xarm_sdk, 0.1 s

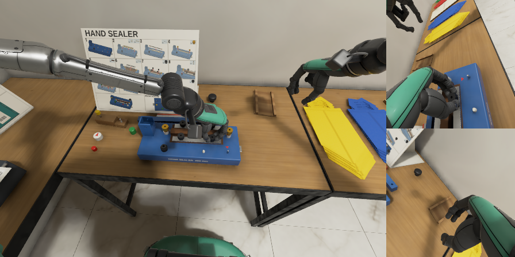R 547 -275 174, 0 0 -100, 94 33 0, 31, tips 15 24 124, 23 69 125, 6 70 125, -10 40 66, -21 39 60. L 449 -26 73, 0 1 -100, -37 93 1, 13, tips 17 -33 124, 23 -60 125, 6 -62 125, -9 -41 58, -21 -40 53. Base. Head 4 43. Camera 150 6 495, 61 6 -79, 8 -100 -1
right.set_servo_cartesian([546.8, -275.2, 173.6, 179.9, 0.1, 109.5])
right.set_gripper_position(275)
right.move_thumb(14.6, 23.6, 124.0)
right.move_index(23.5, 69.4, 125.3)
right.move_middle(6.5, 70.0, 125.2)
right.move_ring(-10.1, 40.0, 66.3)
right.move_little(-21.0, 38.7, 59.9)
left.set_servo_cartesian([449.0, -25.6, 73.2, 179.3, 0.1, -158.2])
left.set_gripper_position(114)
left.move_thumb(17.2, -33.4, 124.3)
left.move_index(23.1, -60.2, 124.6)
left.move_middle(6.2, -62.2, 124.5)
left.move_ring(-9.5, -40.8, 57.8)
left.move_little(-21.2, -40.4, 52.7)
base.move(0.0, 0.0, 0.0)
head.move(4.4, 42.7)

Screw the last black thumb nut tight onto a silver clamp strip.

right.set_servo_cartesian([547.3, -274.9, 173.3, 179.9, 0.1, 109.6])
right.set_gripper_position(278)
right.move_thumb(14.8, 22.9, 124.0)
right.move_index(23.2, 70.3, 125.2)
right.move_middle(6.5, 70.4, 125.3)
right.move_ring(-10.1, 40.0, 65.7)
right.move_little(-20.7, 38.6, 60.0)
left.set_servo_cartesian([451.3, -26.9, 73.0, 179.8, 0.1, -173.0])
left.set_gripper_position(5)
left.move_thumb(15.8, -53.0, 117.3)
left.move_index(21.8, -52.5, 122.0)
left.move_middle(5.9, -53.8, 121.2)
left.move_ring(-10.0, -41.6, 56.5)
left.move_little(-21.0, -40.7, 52.2)
base.move(0.1, -0.1, 0.0)
